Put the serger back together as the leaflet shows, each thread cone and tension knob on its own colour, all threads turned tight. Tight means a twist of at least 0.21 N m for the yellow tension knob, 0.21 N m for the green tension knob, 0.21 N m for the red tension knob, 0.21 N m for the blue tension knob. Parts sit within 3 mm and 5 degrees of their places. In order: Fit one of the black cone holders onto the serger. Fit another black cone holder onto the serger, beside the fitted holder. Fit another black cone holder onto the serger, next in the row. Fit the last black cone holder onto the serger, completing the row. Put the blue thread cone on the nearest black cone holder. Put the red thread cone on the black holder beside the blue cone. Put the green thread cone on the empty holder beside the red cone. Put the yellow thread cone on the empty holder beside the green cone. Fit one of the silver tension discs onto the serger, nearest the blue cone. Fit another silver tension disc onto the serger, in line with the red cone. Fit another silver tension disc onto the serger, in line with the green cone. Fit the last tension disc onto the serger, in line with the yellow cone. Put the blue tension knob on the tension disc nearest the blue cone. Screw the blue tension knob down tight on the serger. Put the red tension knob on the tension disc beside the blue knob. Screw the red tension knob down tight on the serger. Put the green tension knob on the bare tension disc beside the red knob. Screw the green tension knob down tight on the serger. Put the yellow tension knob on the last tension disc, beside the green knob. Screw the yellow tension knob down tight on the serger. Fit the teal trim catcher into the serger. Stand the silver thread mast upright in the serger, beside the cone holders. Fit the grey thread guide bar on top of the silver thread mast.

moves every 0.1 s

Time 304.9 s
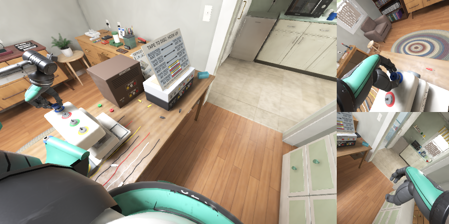C551 R615526265505599513534487593044t516517625i524576625m506576625r490540566l479539559e606528165 L361595340500600501597500525025t515475624i523436625m507435626r490460566l479461559e373536263 E520548

L500500500i500504500
L500500499500501500500i500505500m500500499
L501500499500508500500i500505500e500506493
L501500500500517500500t500496499i500501499m500502499
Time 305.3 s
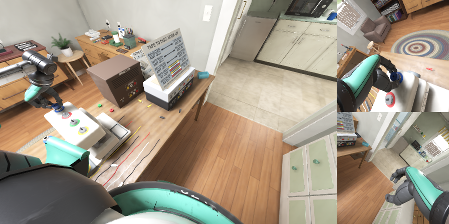C551 R615526265505599512534487593044t516517625i524576625m506576625r490540566l479539559e606528165 L361595340500600500598500521025t515476624i524439626m507434625r490460566l479461559e373537262 E520548

L502500501500533500500t500491498i499503498m500504499r500500498l500500499
L502500500499548500500t501486497i499506497m499507498r500500497l501500497
L502500499499556500500i499506498
L502500499499557500500t500487497i499507498m500507498r500500497l501499497e502503453
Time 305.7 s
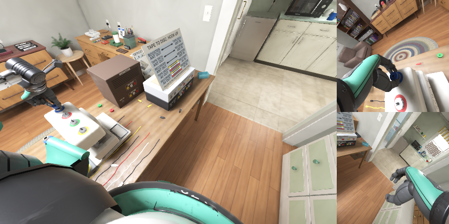C551 R615526265505599512534487593044t516517625i524576625m506576625r490540566l479539559e606528165 L362596340500600498592499461021t516473624i524439625m506435625r490460564l479461557e372538247 E520548

L502500498500557500500t499486496m500508497r500500497
L502500498500556500500t499485496i499508497l500500498
L501500498501550500500r500500497l500500498e503479480
L500500498501543499500l500500498e501470493
